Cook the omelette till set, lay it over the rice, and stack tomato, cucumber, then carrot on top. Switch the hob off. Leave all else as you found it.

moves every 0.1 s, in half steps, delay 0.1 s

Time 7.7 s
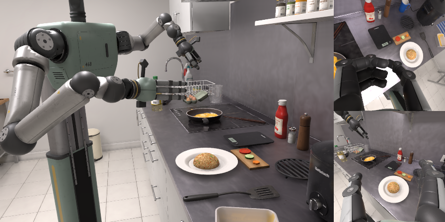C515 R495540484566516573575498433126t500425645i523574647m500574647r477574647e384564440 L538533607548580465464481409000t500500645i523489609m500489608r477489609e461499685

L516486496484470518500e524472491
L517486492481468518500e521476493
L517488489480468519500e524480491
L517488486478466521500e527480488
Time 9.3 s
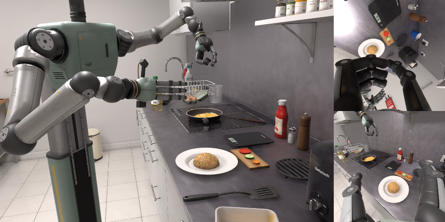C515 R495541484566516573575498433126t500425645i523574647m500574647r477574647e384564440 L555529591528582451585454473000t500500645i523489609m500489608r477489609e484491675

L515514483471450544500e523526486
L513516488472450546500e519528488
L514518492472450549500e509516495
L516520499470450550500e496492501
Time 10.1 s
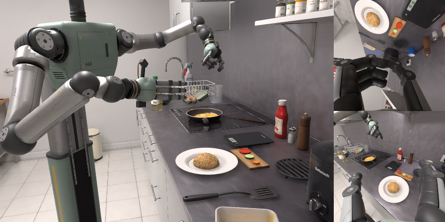C515 R495541484566516573575498433126t500425645i523574647m500574647r477574647e384564440 L562535585516574435589518543000t500500645i523489609m500489608r477489609e490499672

L517538544468432568500e481550507
L512530541474446554500e483530508
L509526541477450552500e484524507
L507526545479450550500e484520509
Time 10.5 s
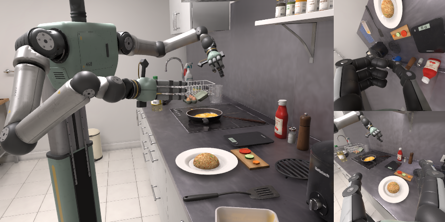C515 R496540484566516573575498433126t500425645i523574647m500574647r477574647e384564440 L567543593516566426541564565000t500500645i523489609m500489608r477489609e487511672

L507528551479450550500e477520511
L507528557480452549500e477514511
L505528561480454546500e477514511
L501526565480456546500e473514509
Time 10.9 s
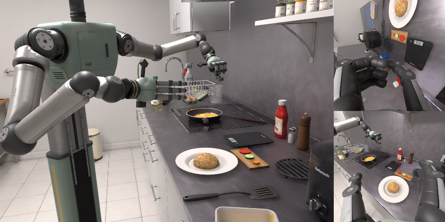C515 R495540484566516573575498433126t500425645i523574647m500574647r477574647e384564440 L570549604520560423490580559000t500500645i523489609m500489608r477489609e482516674

L498524565480456543500e473510512
L497522566483458541500e470504512
L494520566483460538500e474502513
L493516568484462535500e476502512
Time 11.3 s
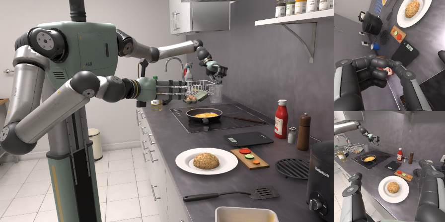C515 R495540484566516573575498433126t500425645i523574647m500574647r477574647e384564440 L571555618527556422447576537000t500500645i523489609m500489608r477489609e475519677

L491516566485464534500e474500511
L491512563486466529500e477498511
L490510562488468528500e477498508
L489508558488470525500e479496509
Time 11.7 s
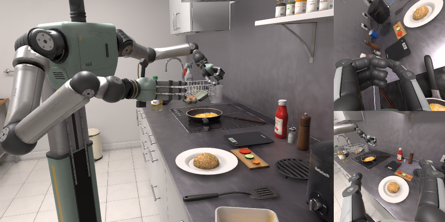C515 R495540484566516573575498433126t500425645i523574647m500574647r477574647e384564440 L570559632534555423422562510000t500500645i523489609m500489608r477489609e469519680

L487506553488472522500e479496509
L487502551490476518500e483494508
L487500545491478517500e484494507
L488502539493480515500e488494508
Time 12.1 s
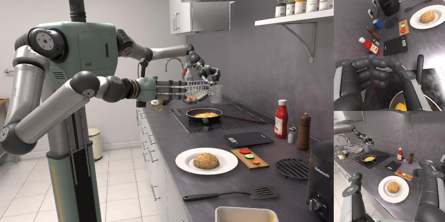C515 R495540484566516573575498433126t500425645i523574647m500574647r477574647e384564440 L568561644540554426413548488000t500500645i523489609m500489608r477489609e464519681

L491500534493484513500e490494504
L491498528495486510500e491494505
L491498522497488508500
L493498515497492506500
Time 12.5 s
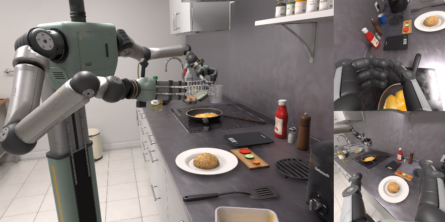C515 R495540484566516573575498433126t500425645i523574647m500574647r477574647e384564440 L567561652544555429411538474000t500500645i523489609m500489608r477489609e461517683

L494498511497496503500
hold
L497498500500500500500
hold
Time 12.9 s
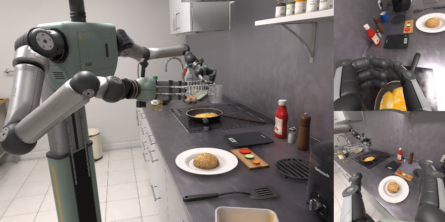C515 R495540484566516573575498433126t500425645i523574647m500574647r477574647e384564440 L566562655545555430411535470000t500500645i523489609m500489608r477489609e461518683

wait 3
L496496498
L493494498
hold
hold
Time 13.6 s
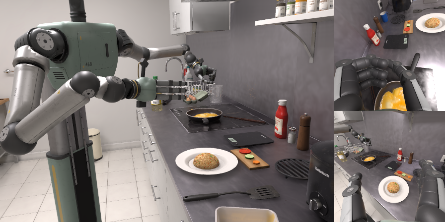C515 R495540484566516573575498433126t500425645i523574647m500574647r477574647e384564440 L566561655545555430411535470000t500500645i523489609m500489608r477489609e460518683

hold
L491502505499494501500
L484506515497486500500
L475510523496478501500e455548496
L468516530496474501500e445558491
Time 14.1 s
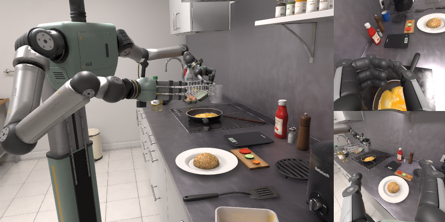C515 R496541484566516573575498433126t500425645i523574647m500574647r477574647e384564440 L565562656548554431412534465000t500500645i523489609m500489608r477489609e457520683

L465520536493470501500e434556488
L464522537493466501500
L462522539494464503500
L464522540494464503500
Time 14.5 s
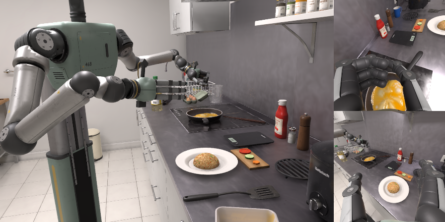C515 R495540484566516573575498433126t500425645i523574647m500574647r477574647e384564440 L558567665564552443424531443000t500500645i523489609m500489608r477489609e439535679

L464522540493464501500
L464522540493464501500
L464522540494464503500
L462522539494464503500
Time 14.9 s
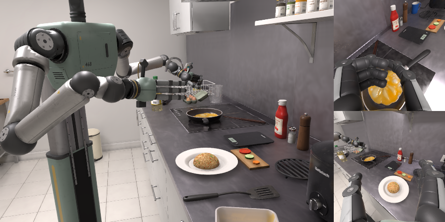C515 R495540484566516573575498433126t500425645i523574647m500574647r477574647e384564440 L552572673575551458439527425000t500500645i523489609m500489608r477489609e429543675

L465522539493464501500
L464522540493464501500
L465522539494464503500
L465522539494464503500
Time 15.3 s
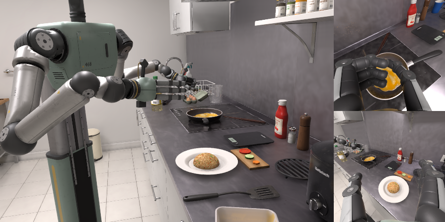C515 R495540484566516573575498433126t500425645i523574647m500574647r477574647e385564440 L545577683583550476461522410000t500500645i523489609m500489608r477489609e418551667

L465522539493464501500
L464522540493464501500
L465520539494464503500
L465522539494464503500
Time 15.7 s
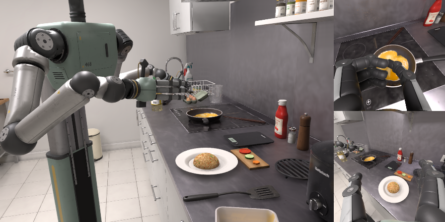C515 R495540484566516573575498433126t500425645i523574647m500574647r477574647e385564440 L538582692586551497487516402000t500500645i523489609m500489608r477489609e411557659

L465522539494464503500
L465522539494464503500
L468522539494464503500
L466524540494464503500
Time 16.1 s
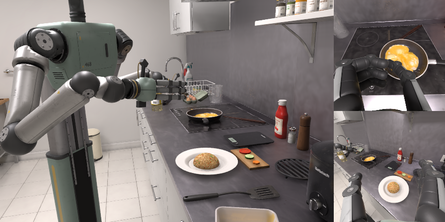C515 R495540484566516573575498433126t500425645i523574647m500574647r477574647e385564440 L530587702582553520516511402000t500500645i523489609m500489608r477489609e407563649

L468522539493464501500
L468522539494464503500
L468522539494464503500e499514476
L468522539494464503500
